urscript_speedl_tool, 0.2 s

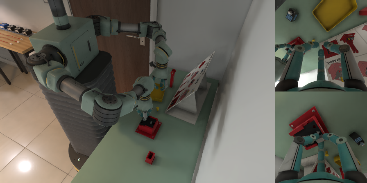R 17 789 627, 0 100 0, -5 0 100, 13, tips 0 -15 147, 12 7 147, -13 8 147. L 113 700 773, 0 100 0, 45 0 89, 17, tips 0 17 147, 14 -8 146, -14 -8 147. Base. Camera 860, -2 69 73, 100 3 0

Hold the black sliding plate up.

speedl(in_tool([0.038, 0.021, -0.001, 0.00, 0.00, 0.00]), a=5) # right
rq_move(255) # right
set_thumb([0.000, 0.010, -0.006]) # right
set_index([-0.011, -0.009, -0.009]) # right
set_middle([0.011, -0.006, -0.009]) # right
speedl(in_tool([-0.001, -0.003, 0.001, 0.00, 0.00, 0.00]), a=5) # left
rq_move(224) # left
set_thumb([0.000, 0.000, 0.000]) # left
set_index([0.000, 0.000, 0.000]) # left
set_middle([0.000, 0.000, 0.000]) # left
set_base([0.000, 0.000, 0.00])
